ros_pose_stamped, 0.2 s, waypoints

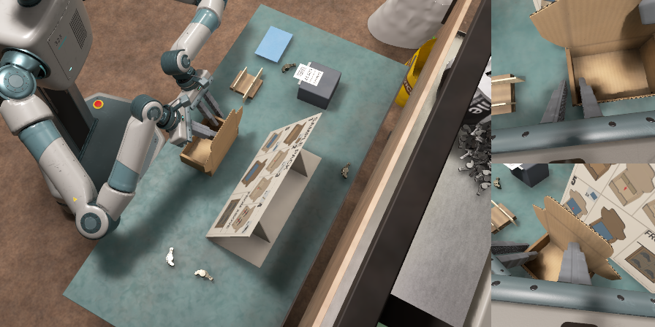R 619 -153 145, 62 24 -74, 36 -93 0, 0. L 589 -40 50, 48 -12 -87, -25 -97 0, 24. Base. Camera 887 -830 1539, -10 40 -91, 97 25 1
right_pose: {position: {x: 0.6194, y: -0.1533, z: 0.1453}, orientation: {x: -0.918, y: -0.170, z: -0.352, w: 0.065}}
right_gripper: {position: 0.0000}
left_pose: {position: {x: 0.5886, y: -0.0402, z: 0.0496}, orientation: {x: 0.959, y: -0.119, z: 0.255, w: 0.032}}
left_gripper: {position: 0.0243}
base: {forward: 0.0000, left: 0.0000, turn_left: 0.000}

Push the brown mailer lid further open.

right_pose: {position: {x: 0.6571, y: -0.1636, z: 0.1410}, orientation: {x: -0.917, y: -0.169, z: -0.354, w: 0.065}}
right_gripper: {position: 0.0002}
left_pose: {position: {x: 0.5889, y: -0.0400, z: 0.0503}, orientation: {x: 0.959, y: -0.119, z: 0.256, w: 0.033}}
left_gripper: {position: 0.0203}
